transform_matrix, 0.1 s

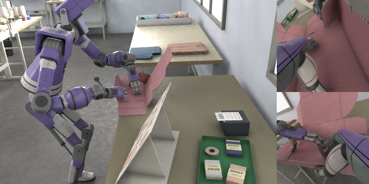R 374 -89 852, -9 81 -58, 99 14 4, 48, tips 15 22 124, 21 90 125, 3 79 126, -12 70 122. L 450 56 797, 2 -2 -100, -30 95 -2, 96, tips 15 37 105, 21 -129 107, 4 -130 108, -13 -131 105. Base. Camera 627 -1618 1579, -8 90 -43, 100 6 -5
right matrix: -0.113 0.990 -0.088 0.374 0.566 0.137 0.813 -0.089 0.817 0.042 -0.575 0.852; gripper: 0.048; thumb: 0.015 0.022 0.124; index: 0.021 0.090 0.125; middle: 0.003 0.079 0.126; ring: -0.012 0.070 0.122
left matrix: -0.954 -0.299 0.017 0.450 -0.299 0.954 -0.019 0.056 -0.010 -0.023 -1.000 0.797; gripper: 0.096; thumb: 0.015 0.037 0.105; index: 0.021 -0.129 0.107; middle: 0.004 -0.130 0.108; ring: -0.013 -0.131 0.105
base: 0.000 0.000 0.000

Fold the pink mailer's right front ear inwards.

right matrix: -0.112 0.990 -0.089 0.376 0.566 0.137 0.813 -0.085 0.817 0.041 -0.576 0.850; gripper: 0.047; thumb: 0.015 0.019 0.124; index: 0.021 0.090 0.126; middle: 0.004 0.077 0.126; ring: -0.012 0.068 0.123
left matrix: -0.957 -0.290 -0.002 0.446 -0.290 0.957 -0.003 0.058 0.003 -0.003 -1.000 0.785; thumb: 0.015 0.035 0.108; middle: 0.007 -0.125 0.112; ring: -0.012 -0.130 0.104
